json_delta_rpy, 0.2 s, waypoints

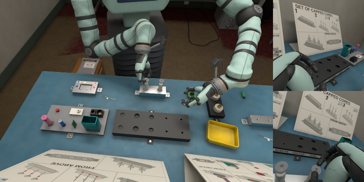R 391 -3 98, 29 28 -92, 76 -65 5, 8, tips 15 24 91, 15 52 92, 6 37 56. L 497 120 107, -42 -71 -56, -86 50 1, 16, tips 14 -19 90, 14 -59 92, 5 -36 62. Camera 818 -95 618, -59 7 -81, 12 99 -1

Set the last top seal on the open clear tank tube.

{"right": {"position": {"x": 0.1, "y": -0.2, "z": 0.0}, "grip": 0.05, "thumb": {"thumb_x": -0.5, "thumb_y": 2.1, "thumb_z": -1.1}, "index": {"index_x": 0.8, "index_y": -2.8, "index_z": -1.2}, "middle": {"middle_x": 0.0, "middle_y": 0.0, "middle_z": 0.6}}, "left": {"position": {"x": 0.0, "y": -0.2, "z": 0.0}, "thumb": {"thumb_x": 0.1, "thumb_y": 0.4, "thumb_z": 0.0}, "index": {"index_x": 0.0, "index_y": 0.0, "index_z": -0.1}, "middle": {"middle_x": 0.0, "middle_y": 0.0, "middle_z": 0.1}}}
